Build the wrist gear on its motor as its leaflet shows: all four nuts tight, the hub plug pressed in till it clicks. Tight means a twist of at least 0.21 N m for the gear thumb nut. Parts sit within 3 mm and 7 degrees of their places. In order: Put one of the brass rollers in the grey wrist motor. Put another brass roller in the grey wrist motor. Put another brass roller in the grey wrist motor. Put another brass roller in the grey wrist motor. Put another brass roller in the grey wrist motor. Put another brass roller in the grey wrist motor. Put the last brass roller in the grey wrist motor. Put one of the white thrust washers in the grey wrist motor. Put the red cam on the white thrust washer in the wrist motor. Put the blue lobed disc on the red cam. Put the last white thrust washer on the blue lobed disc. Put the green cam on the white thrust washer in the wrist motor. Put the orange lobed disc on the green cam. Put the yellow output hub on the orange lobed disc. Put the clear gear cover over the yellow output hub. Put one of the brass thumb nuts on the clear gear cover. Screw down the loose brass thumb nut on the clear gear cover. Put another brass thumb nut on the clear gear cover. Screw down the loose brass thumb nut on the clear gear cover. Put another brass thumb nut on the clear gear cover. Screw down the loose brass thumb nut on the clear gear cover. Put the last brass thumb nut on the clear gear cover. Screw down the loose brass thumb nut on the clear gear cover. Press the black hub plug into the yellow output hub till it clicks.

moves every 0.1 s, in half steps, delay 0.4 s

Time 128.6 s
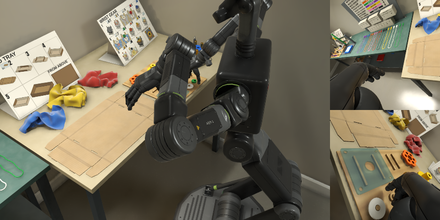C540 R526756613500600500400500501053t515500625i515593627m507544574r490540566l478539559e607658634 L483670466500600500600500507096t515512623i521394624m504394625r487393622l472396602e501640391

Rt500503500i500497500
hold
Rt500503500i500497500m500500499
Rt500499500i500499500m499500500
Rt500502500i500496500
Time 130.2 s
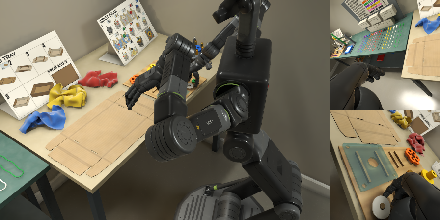C540 R526760613500600500400500501031t515513625i515575626m507544574r490540566l478539559e605661636 L483669466500600500600500507096t515512623i521394624m504394625r487393622l472396602e501640391

Rt500505499i500491498m500500499r500500499
Rt500509499i501487497m500500497r500500497l501500497
Rt501510499i502487498
Rt501510499m500500497r500500497
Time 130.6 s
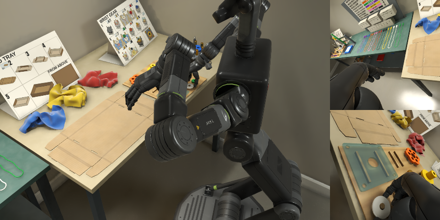C540 R526760613500600500400500501026t515518625i515574626m507544574r490540566l478539559e605661636 L483669466500600500600500507096t515512623i521394624m504394625r487393622l472396602e501640391

Rm500500497r500500497l501501498
Rt501511498i501487497m500500497l501501498
R500494500m500500497r500500497l500500498
R500484500m500500497r500500497l500500498
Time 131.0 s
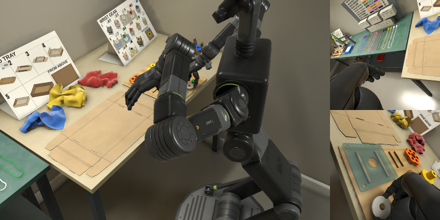C540 R526760613500600500400500501024t515518624i515572626m507544571r490540563l479539557e605661636 L483670466500600500600500507096t515512623i521394624m504394625r487393622l472396602e501640391

R498470500m500500497l500500498
R501454504498504498500
R501436514498510498500t500509499i501490498m500500497r500501498l500501498
R504424534496520501500t500506499i501494499m500501498
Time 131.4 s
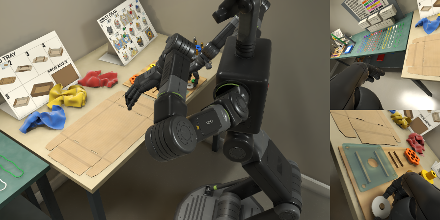C540 R526759613500600500400500501024t515519624i515572626m507544567r490540560l479540554e606660635 L483670466500600500600500507096t515512623i521394624m504394625r487393622l472396602e501640391

R506418558496532501500t500505499i500495499m500501499r500502499l500501500
R513422581494542501500i501495499m500500501r500501501
R515432597492546501500m500500502l500500502
R515446607492548503500m500500502
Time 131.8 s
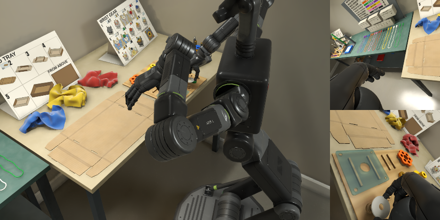C540 R526747617500600499400500508025t515518624i515571625m507544564r490541557l478541552e610650632 L483669466500600500600500507096t515512623i521394624m504394625r487393622l472396602e501640391

R516458611492548503500
R519468615492550503500e490468488
R519476618494552503500e489484496
R519486618495554505500t501506500i500494499m500500501r500500501
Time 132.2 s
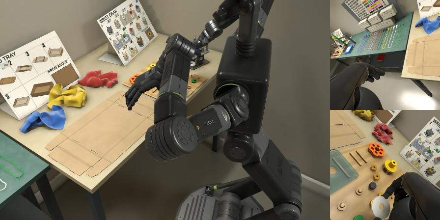C540 R529734632498600495406500534025t515517624i515571625m507544565r490542558l478541553e612637625 L483669466500600500600500507096t515512623i521394624m504394625r487393622l472396602e501640391

R519496615495552505500
R520504608495550505500t501507500i501493499
R517514592497546505500t501509499i501492499m500500499r499501499l501500499
R511524571499538504500t501510498i501491498m500500497r499501498l500500498
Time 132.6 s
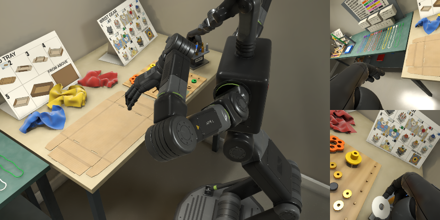C540 R533728656493599491424500565025t515517624i515571625m507545566r490542558l478541554e610630622 L483670466500600500600500507096t515512623i521394624m504394625r487393622l472396602e501640391

R506532544500526502500t501511498i501489498l500501498
R502528520500514502500t501512498i502488497r500501498
R499514506t500510499i501490498m500500499l500501499
Rt500506499i501494499
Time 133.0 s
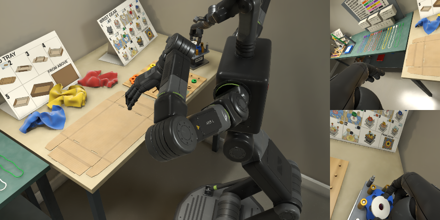C540 R536730677486599491450501587025t515518625i515571625m507545566r490542559l479541553e608634626 L483669466500600500600500507096t515512623i521394624m504394625r487393622l472396602e501640391

Rt500505499i500495499m500500501r500499501l501499501
Rm500500502
R496500499r500499502l501499502
Rm500500502
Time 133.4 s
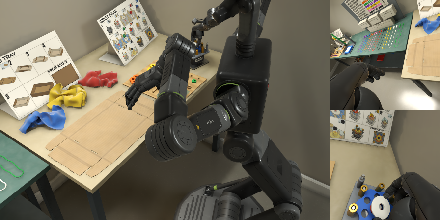C540 R537735681483598492458500591025t515518624i515571625m507545564r490543557l478542551e609641629 L483669466500600500600500507096t515512623i521394624m504394625r487393622l472396602e501640391

hold
R498502500501502504500
R498504498501502506500
R498506498
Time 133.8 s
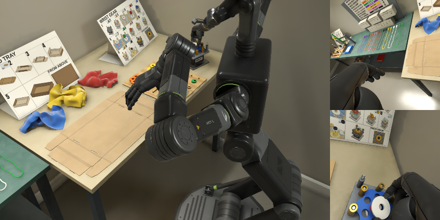C540 R537735681484598492458500591025t515517624i515571625m507544565r490542558l479541553e609641629 L483669466500600500600500507096t515512623i521394624m504394625r487393622l472396602e501640391

R498504498500500502500
R495504497
R493502497503500495500
R493500495506500487500
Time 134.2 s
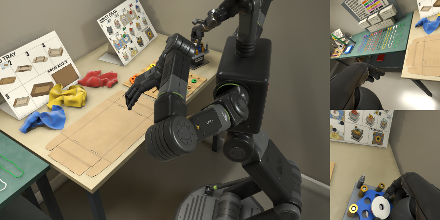C540 R537736681481598493459499591025t515517624i515571625m507544566r490542559l479541553e610643629 L483669466500600500600500507096t515512623i521394624m504394625r487393622l472396602e501640391

R493500497509500480500
R493502497510500478500
R493504497509500482500
R495506497
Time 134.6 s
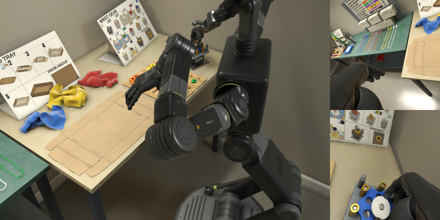C540 R536737681482598494459498591025t515517624i515571625m507544566r490542559l479541553e610644629 L483669466500600500600500507096t515512623i521394624m504394625r487393622l472396602e501640391

R498508498501500496500
R498510498
hold
hold
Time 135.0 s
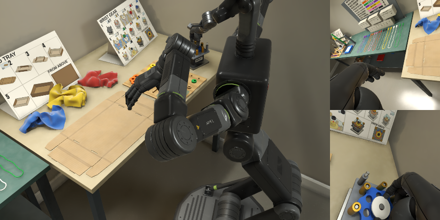C540 R536738681496600500459498591025t515517624i515571625m507544566r490542559l479541553e608646631 L483669466500600500600500507096t515512623i521394624m504394625r487393622l472396602e501640391

R498498498t501508499i501493499
Rm500500499
Rr500500499
Rl500500499
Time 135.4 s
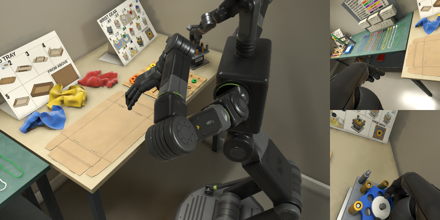C540 R536739681496600500459499591025t515517624i515571625m507544566r490542559l479541553e607647632 L483669466500600500600500507096t515512623i521394624m504394625r487393622l472396602e501640391

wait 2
Rt500504500i500496500
R498496498t500501500i500499500
Rt500499500i500501500l500500501
R498492500t500498500i500501500
R498480498t500498500i500502500
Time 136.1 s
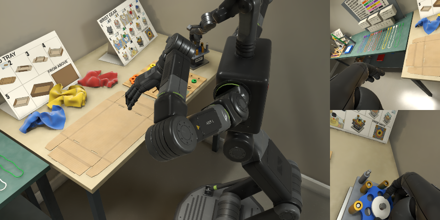C540 R536739681496600500459499591025t515518624i515571625m507544566r490542558l478541552e607647632 L483669466500600500600500507096t515512623i521394624m504394625r487393622l472396602e501640391

R497464496500502500500t500497500i500503500
R498446486500508500500t500494500i500509500m500500503r500500502l500500501
R497434472502514500500t500496500m500499505l500500502
R493442440500528498500m500500506r500497504l501498503
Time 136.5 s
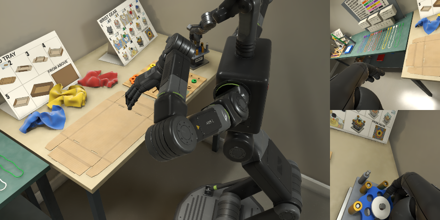C540 R536738681496600500459499591028t515516624i515573626m507544566r490542558l478541553e608646631 L483669466500600500600500507096t515512623i521394624m504394625r487393622l472396602e501640391

R490460410499542496500m500499505r500497504l501498503
R490484390499548496500m500500504r500498504l501499504
R489504384498548498500
R489524384498548498500
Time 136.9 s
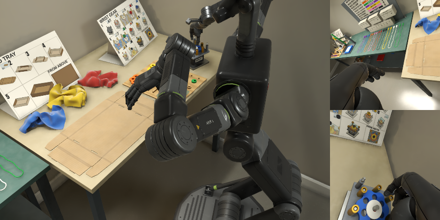C540 R536727675496600501469498595036t514511624i514581626m507544570r490541560l478540555e610640628 L483669466500600500600500507096t515512623i521394624m504394625r487393622l472396602e501640391

R490538388497546496500r500501501l500500501
R491552392497546496500r500501501
R491562404497542496500r500501501
R491576416498538498500r500500501
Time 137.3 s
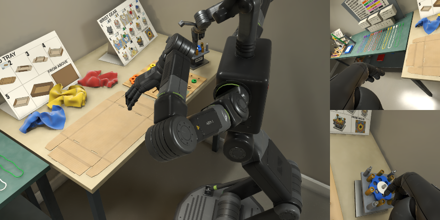C540 R535725655497600501498499600037t515511624i515582626m507544574r490539564l479539559e609642629 L483670466500600500600500507096t515512623i521394624m504394625r487393622l472396602e501640391

R494582434498532498500r500500501
R496580456500522498500
R497568474500514498500
R498542490
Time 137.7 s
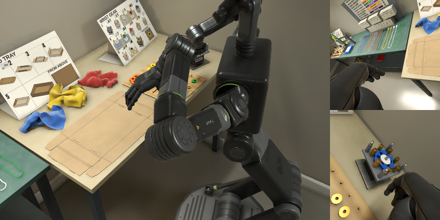C540 R533738633499600500531500595037t515511624i515582626m507544574r490540565l478539559e595670639 L483670466500600500600500507096t515512623i521394624m504394625r487393622l472396602e501640391

hold
hold
hold
R497520496498500500500t500503501i500497500
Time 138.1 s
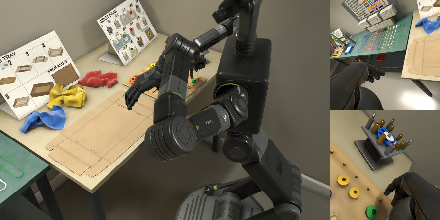C540 R533751627500600500542500591037t515511624i515582626m507544574r490540566l478539559e589684639 L483670466500600500600500507096t515512623i521394624m504394625r487393622l472396602e501640391

R497542494t500509501i500495500
R499550496498500500500t500510500
R500540498t500504500i500495500
R500524500t500504500i500495500
Rt501503499i501494499r500500499
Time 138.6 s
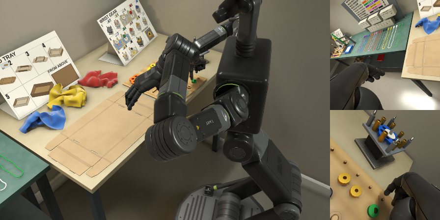C540 R533753627500600499542501591036t515511624i515581626m507544574r490540566l478539559e589686639 L483669466500600500600500507096t515512623i521394624m504394625r487393622l472396602e501640391

R497508496498498500500t501508499i502490499m500500497r500500497l501500498
R498508498t501512498i502486498
Rm500500497r500500497l501501497
Rt501512497i503482496m500500497r500500497
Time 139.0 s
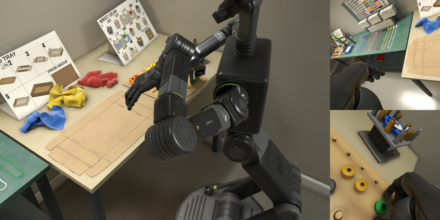C540 R533761626500600499542501591025t515519625i514576625m507544574r490540566l478539559e588690638 L483669465500600500600500507096t515512623i521394624m504394625r487393622l472396602e501640391

R495506493498500500500t501510497i503481496m500500497r500500497l501500498
Rt500509498i502481496m500500497r500500497l500500498
Ri502483496m500500497r500500497l500500498
R497506494t500510497m500500497l500500498
